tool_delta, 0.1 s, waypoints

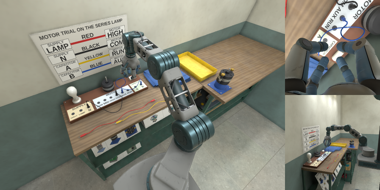R -80 588 715, -7 99 12, -41 -14 90, 34, tips 0 -26 158, 26 0 158, 0 26 158, -26 0 158. Base. Camera 755, 0 74 67, 100 0 0

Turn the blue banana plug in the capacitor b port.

R452502518500500423499t500500500i500500500m500500500r500500500 B500500500
